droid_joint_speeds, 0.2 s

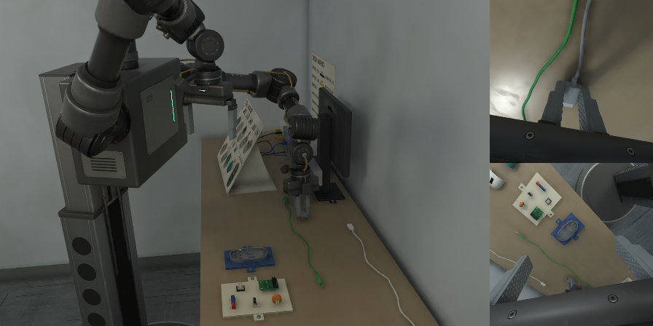R joints 147 17 -103 135 -50 41 141, 305 -98 412, 0 0 -100, -97 23 0, 110. L joints 80 39 -108 103 -61 -14 95, 484 253 24, 6 -9 -99, 84 54 0, 19. Torso joints 728. Base. Camera 662 -1139 755, -24 90 -37, 97 24 -4

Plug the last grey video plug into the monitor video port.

[0.00, -0.01, 0.00, 0.00, 0.00, 0.00, 0.00, 0.00, 0.35, 0.26, 0.13, 0.38, -0.33, 0.23, 0.10, 1.00, 0.000, 0.000, 0.000, 0.00]
